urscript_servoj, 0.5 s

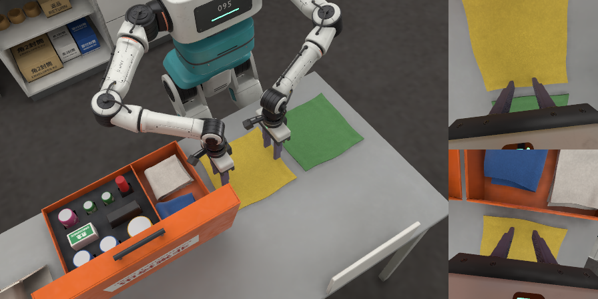R joints 80 48 -95 99 -99 79 -37, 462 -235 43, 0 0 -100, -100 0 0, 48. L joints 88 2 -107 74 93 -73 -18, 467 -34 44, 0 0 -100, -100 0 0, 48. Torso joints 339. Base. Camera 1114 -496 1253, -51 22 -83, 51 86 -8
servoj([1.3932, 0.8320, -1.6543, 1.7324, -1.7213, 1.3814, -0.6477]) # right
rq_move(159) # right
servoj([1.5419, 0.0358, -1.8668, 1.2993, 1.6241, -1.2799, -0.3078]) # left
rq_move(160) # left
set_torso([0.339])
set_base([0.000, 0.000, 0.0000])

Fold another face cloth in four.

servoj([1.3434, 0.8137, -1.6743, 1.6957, -1.7610, 1.3261, -0.6587]) # right
servoj([1.4890, 0.0192, -1.8949, 1.2605, 1.5896, -1.2363, -0.3163]) # left
set_base([0.000, 0.000, -0.0001])
